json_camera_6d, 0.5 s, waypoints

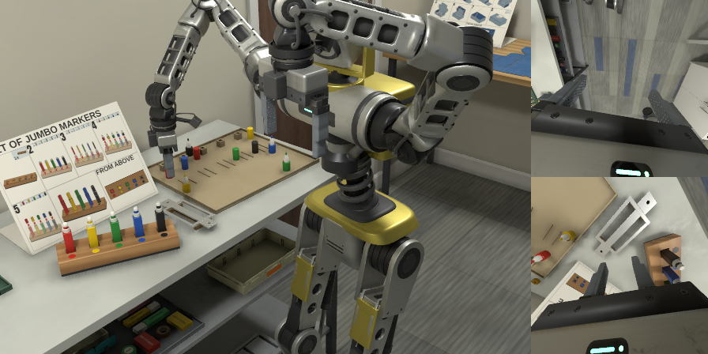R -261 -23 1721, 4 88 47, 26 44 -86, 43. L 45 -64 1006, 4 88 47, 61 35 -71, 110. Base. Camera 935, -4 -88 -47
{"right": {"position": [-0.261, -0.023, 1.721], "rotation": [0.964, -0.156, 0.217, 0.264, 0.443, -0.857], "gripper": 0.043}, "left": {"position": [0.045, -0.064, 1.006], "rotation": [0.791, -0.316, 0.525, 0.611, 0.352, -0.709], "gripper": 0.110}, "base": [0.000, 0.000, 0.000]}

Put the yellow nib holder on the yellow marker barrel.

{"right": {"position": [-0.245, -0.055, 1.858], "rotation": [0.989, -0.100, 0.105, 0.140, 0.460, -0.877], "gripper": 0.043}, "left": {"position": [0.045, -0.064, 1.006], "rotation": [0.791, -0.315, 0.525, 0.611, 0.351, -0.710], "gripper": 0.110}, "base": [0.000, 0.000, 0.000]}
